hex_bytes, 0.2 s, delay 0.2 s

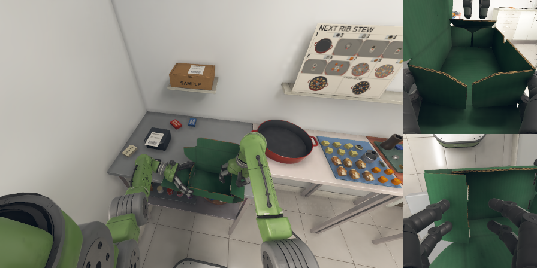R 136 646 340, -14 99 3, -96 -14 22, 54, tips 18 -35 147, 18 34 146, -18 34 146, -18 -35 146. L -36 721 384, 95 25 -18, -19 0 -98, 126, tips 19 75 144, 18 -74 144, -18 -75 145, -18 76 144. Base. Camera 753, 0 72 69, 100 0 0

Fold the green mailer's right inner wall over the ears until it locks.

83B6F57EF6508038019178008008008008008008008008008008008008008008008008008000F28008008008007E97FB8007E680080080F801800800800
